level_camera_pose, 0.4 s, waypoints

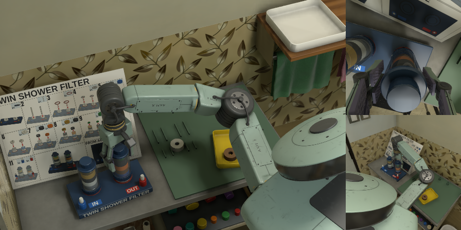R -207 1326 1133, 0 100 1, 76 -1 65, 66. Base. Camera 1443, -2 71 70, 100 3 0
R448831533500600501576499565066 B500500500

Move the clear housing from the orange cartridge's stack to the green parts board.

R448831533500600500599500487066
